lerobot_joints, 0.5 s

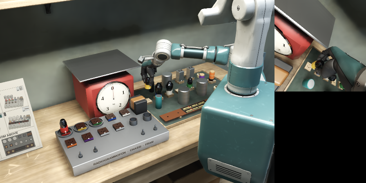R joints 57 75 -56 100 52 -71 55, 557 -436 139, 0 -1 -100, 87 -49 1, 21, tips 15 26 124, 24 63 125, 7 62 125, -10 41 58, -21 40 53. Torso joints 726. Base. Camera -49 640 779, 46 -74 -49, -86 -52 -3
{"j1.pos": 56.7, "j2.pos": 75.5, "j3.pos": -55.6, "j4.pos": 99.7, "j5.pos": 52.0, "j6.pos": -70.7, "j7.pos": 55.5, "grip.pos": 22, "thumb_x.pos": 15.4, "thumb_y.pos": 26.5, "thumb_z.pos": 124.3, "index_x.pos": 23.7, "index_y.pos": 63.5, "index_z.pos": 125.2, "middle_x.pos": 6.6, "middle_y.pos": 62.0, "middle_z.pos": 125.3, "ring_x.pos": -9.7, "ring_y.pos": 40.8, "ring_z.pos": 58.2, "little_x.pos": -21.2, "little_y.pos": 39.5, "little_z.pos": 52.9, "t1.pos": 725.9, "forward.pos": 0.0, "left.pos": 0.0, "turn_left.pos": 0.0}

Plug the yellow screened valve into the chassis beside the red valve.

{"j1.pos": 53.0, "j2.pos": 86.6, "j3.pos": -54.6, "j4.pos": 125.1, "j5.pos": 52.2, "j6.pos": -76.5, "j7.pos": 71.9, "grip.pos": 6, "thumb_x.pos": 17.3, "thumb_y.pos": 43.5, "thumb_z.pos": 119.2, "index_x.pos": 22.6, "index_y.pos": 54.6, "index_z.pos": 122.3, "middle_x.pos": 5.6, "middle_y.pos": 52.0, "middle_z.pos": 121.3, "ring_x.pos": -10.7, "ring_y.pos": 42.5, "ring_z.pos": 55.8, "little_x.pos": -21.5, "little_y.pos": 41.5, "little_z.pos": 50.8, "t1.pos": 725.9, "forward.pos": -0.1, "left.pos": 0.0, "turn_left.pos": 0.0}
